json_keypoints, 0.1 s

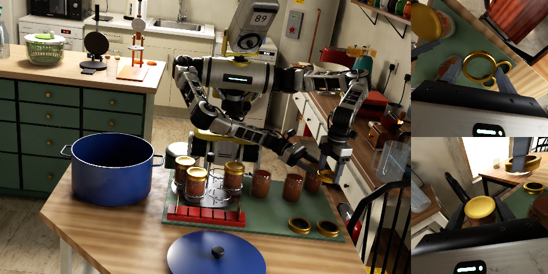R 362 314 107, 55 81 -20, 83 -56 1, 65. L 501 317 154, 0 0 -100, 92 40 0, 72. Base. Camera 1859 -167 817, -92 4 -39, -1 99 12
{"right": {"points": [296.6, 216.1, 131.8, 327.1, 337.1, 107.2, 397.3, 290.0, 107.6]}, "left": {"points": [501.2, 317.5, 273.9, 543.5, 335.4, 153.9, 459.1, 298.8, 154.0]}, "base": [0.0, 0.0, 0.000]}

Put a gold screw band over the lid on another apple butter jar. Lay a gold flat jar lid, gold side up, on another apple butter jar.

{"right": {"points": [296.9, 216.3, 132.4, 320.1, 341.9, 106.4, 404.4, 285.3, 106.6]}, "left": {"points": [501.4, 317.7, 273.8, 539.8, 334.0, 153.7, 463.0, 300.6, 153.8]}}
